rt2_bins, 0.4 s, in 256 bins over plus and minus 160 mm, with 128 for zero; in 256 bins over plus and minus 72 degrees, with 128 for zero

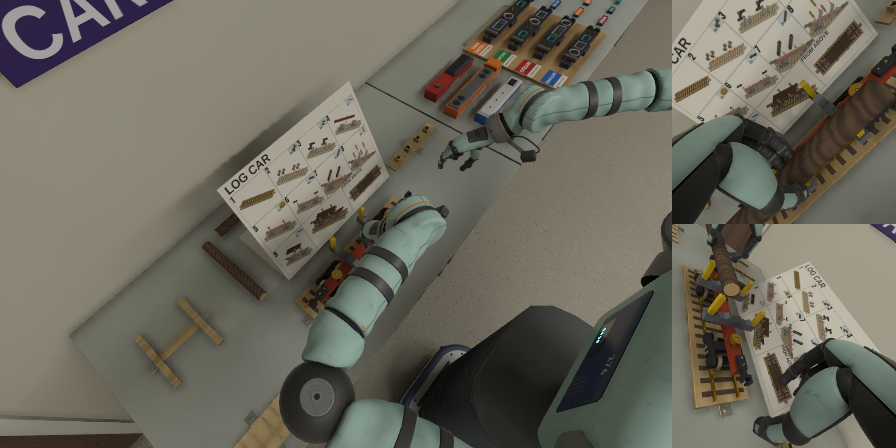R 475 -252 1032, 13 11 -99, 74 65 17, 25, tips 13 13 104, 12 66 106, 6 36 62. L 468 24 1024, -20 0 -98, -98 -3 20, 21, tips 12 -23 104, 20 -56 105, 5 -56 105. Base. Camera 301 310 1711, 36 -34 -87, -74 -67 -4

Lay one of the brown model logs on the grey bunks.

0 128 128 128 128 128 128 175 128 128 128 128 128 128 128 128 128 153 110 114 128 127 128 236 128 128 128 128 128 128 128 128 128 128 128 128
